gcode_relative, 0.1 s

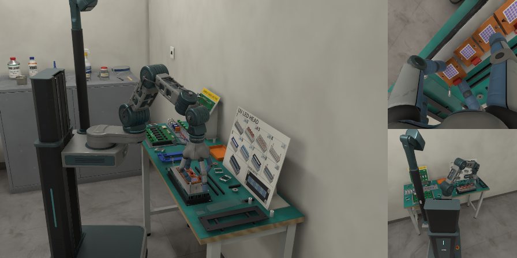R 510 -343 90, 0 -1 -100, 94 33 0, 39, tips 0 -29 156, 98 0 156, 0 29 156, -98 0 156. Base. Camera 447 -1642 792, 4 93 -36, 100 -3 3

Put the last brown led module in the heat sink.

G91 G1 X0.8 Y0.2 Z-3.3 A0.0 B1.5 C2.0 S24.1
